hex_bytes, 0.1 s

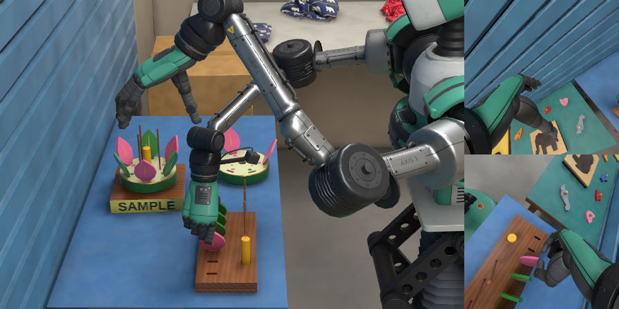R -61 925 1394, 0 91 41, -11 41 -91, 7, tips 17 31 106, 18 63 108, 7 44 74, -10 40 66, -21 39 59. L -127 525 1138, -1 100 0, 100 1 -3, 96, tips 15 12 123, 21 -106 124, 4 -106 125, -13 -107 122, -28 -104 102. Base. Camera 1831, -1 47 89, 100 1 0

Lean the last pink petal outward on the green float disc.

7F57FD85B800800800EC2800800800800800800800800800800800800800800800800800800800800800000800800800800800800800800800800800800800800800800800800
